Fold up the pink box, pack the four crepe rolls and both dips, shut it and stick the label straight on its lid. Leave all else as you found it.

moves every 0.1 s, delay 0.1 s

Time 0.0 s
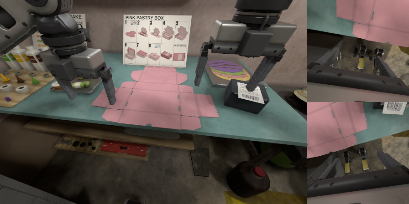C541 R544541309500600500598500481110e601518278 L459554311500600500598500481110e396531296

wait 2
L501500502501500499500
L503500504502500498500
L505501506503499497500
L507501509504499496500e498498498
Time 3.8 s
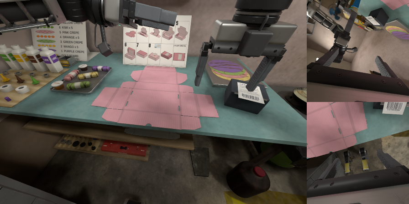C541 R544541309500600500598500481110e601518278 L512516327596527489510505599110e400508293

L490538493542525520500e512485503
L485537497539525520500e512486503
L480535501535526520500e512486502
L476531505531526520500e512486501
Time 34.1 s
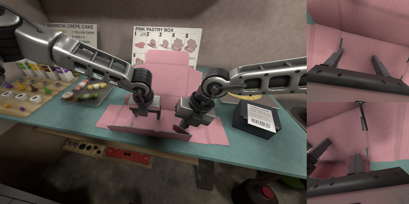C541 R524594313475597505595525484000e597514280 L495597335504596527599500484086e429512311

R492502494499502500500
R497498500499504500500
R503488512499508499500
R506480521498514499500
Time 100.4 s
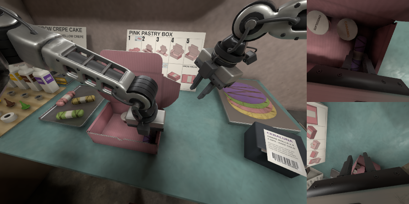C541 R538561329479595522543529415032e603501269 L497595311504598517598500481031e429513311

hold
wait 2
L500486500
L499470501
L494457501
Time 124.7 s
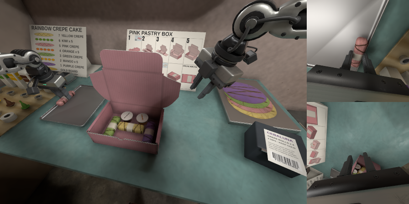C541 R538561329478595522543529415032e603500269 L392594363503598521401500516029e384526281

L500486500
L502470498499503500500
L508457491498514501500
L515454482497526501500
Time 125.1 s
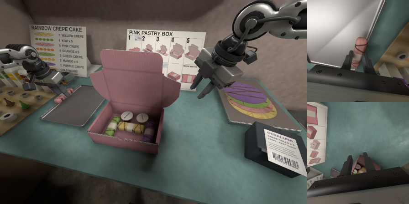C541 R538561329478595522543529415032e603501269 L392586362504598520402500520028e383524279

L524464469496535501500
L533479458496540501500
L538490452496542501500
L540497451495540501500
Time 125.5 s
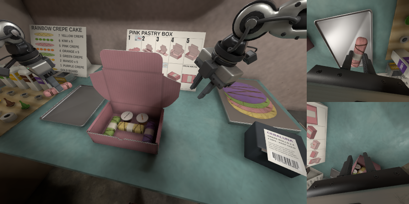C541 R538561329478595522543529415032e603501269 L404572347510599511426500567028e379525271

L542500452495534501500
L544501457496528500500
L551501465497523498500e502495503
L557501473497521496500e507486513
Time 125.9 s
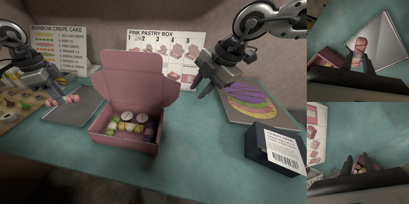C541 R538561329478595522543529415032e603500269 L423572328512599500466504594028e378526268

L560501476496522495500e512484522
L561501477496524495500
L561501477496523495500
L560501477497520495500
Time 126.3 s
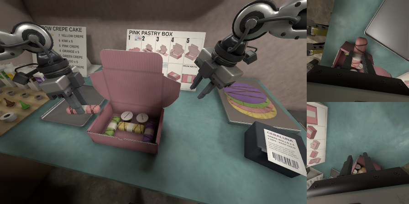C541 R538561329479595522543529415032e603500269 L449572318516598491500509600028e385519280

L557501478497514496500
L552501480498508497500e529483529
L542501484499504498500
L531501488
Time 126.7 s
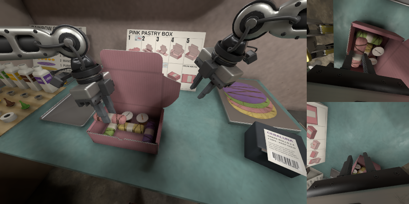C541 R538561329479595522543529415032e603500269 L472572309517597485518512598028e396512292

L517501493
L506500497
hold
L500500500
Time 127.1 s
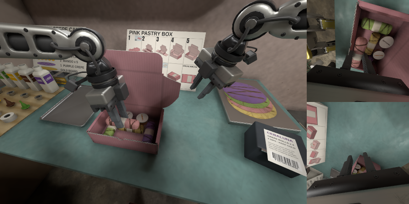C541 R538561329479595522543529415032e603500269 L478573306518597484519512597028e399511294

L500503500
L500515499
L500528499
L499536499
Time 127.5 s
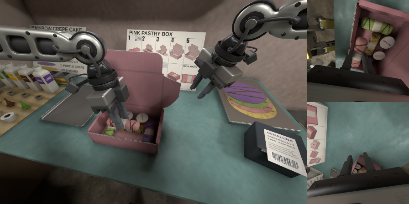C541 R538561329478595522543529415032e603501269 L478577306518597484519512597028e399514295

L500538499e504511507
L500533500
L500524502
L500512501
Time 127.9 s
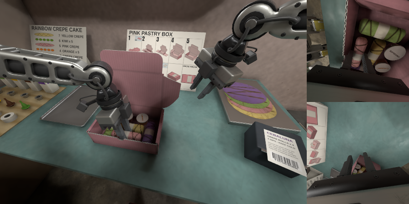C541 R538561329478595522543529415032e603501269 L478591306518597484519513597028e401518298

L500503500500500500511
hold
hold
hold
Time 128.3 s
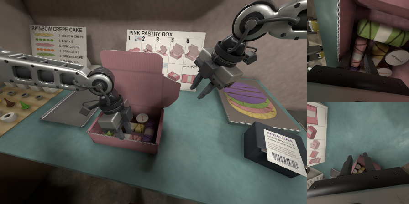C541 R538561329478595522543529415032e603501269 L478594306518597484519513597039e401519298

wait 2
L500486501
L500469501
L497455501
L490448502e489482484
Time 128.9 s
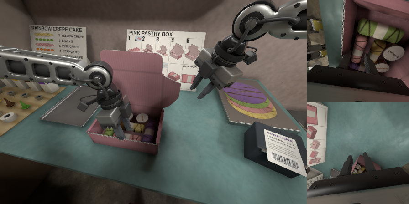C541 R538561329478595522543529415032e603501269 L478585306518597484519512597039e399516296

L474452507502503500500
L458460510504506499500
L449466513507511498500
L446469514511517498500
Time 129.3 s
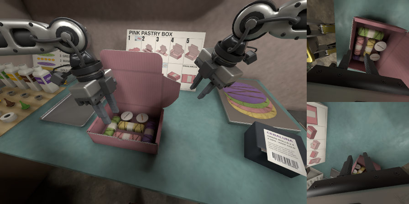C541 R538561329478595522543529415032e603501269 L467567309519597487523509597039e391514287

L445471514514520497500
L445472514514521497500
L447473513514522497500
L452475513514521498500
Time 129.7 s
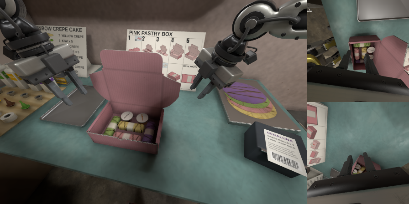C541 R538561329478595522543529415032e603501269 L444554315522598500549489586039e379522271

L460480511513519498500
L469485508510515498500
L482492505506509499500
L494497502
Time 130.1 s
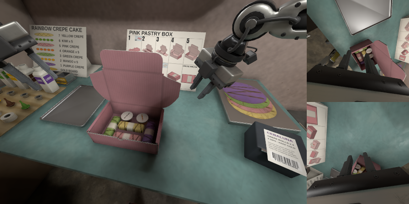C541 R538561329478595522543529415032e603501269 L426544319528595511570472566039e375528262

hold
hold
hold
R500498500 L500498500
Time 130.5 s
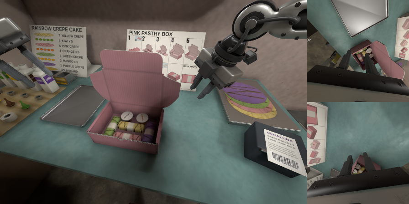C541 R538561329478595522543529415032e603501269 L424543320529595512572470563039e375529261

R500491500e500491500 L500491500e500490500
R500482500e500482500 L500483500e500481499
R500478500e500478500 L500478500e500477500
R500479500e500479500 L500478500e500479500
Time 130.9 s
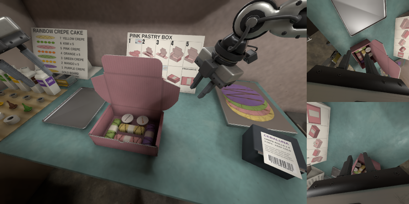C541 R538561329478595522543529415032e603500269 L424543320529595512572470563039e375528261

R500482500e500480500 L500482500e500480500
R500489500e500487501 L500489500e500487499
hold
hold
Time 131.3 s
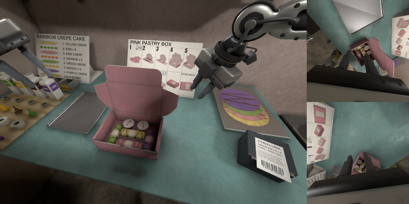C541 R538562329479595522543529415032e603501269 L424544320529595512572470563039e375529261

hold
hold
hold
B496500500
B484500500
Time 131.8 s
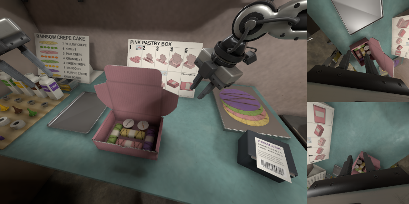C541 R538561329478595522543529415032e603501268 L424544320529595512572470563039e375528261

B468500500
B456500500
B450500500
B451500500
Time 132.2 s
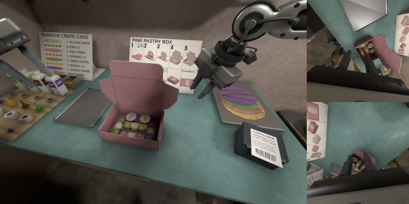C541 R538561329478595522543529415032e602501266 L424543320529595512572470563039e375528259

B460500500
B474500500
hold
hold
